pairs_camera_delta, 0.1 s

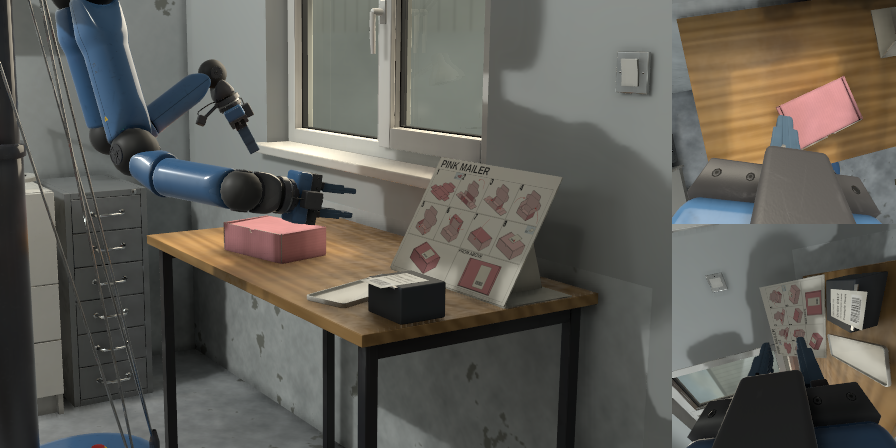R 18 -42 1906, 84 8 54, -15 98 10, 35. L -222 -204 2675, 46 86 23, 16 18 -97, 0. Base. Camera 1312, 0 -98 -18

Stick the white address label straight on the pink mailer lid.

R: position x=-1 y=+20 z=+4 rotation rx=-0.1 ry=+0.0 rz=+0.0 | L: position x=+0 y=+21 z=+4 | base forward=+0 left=+0 turn_left=+0.0
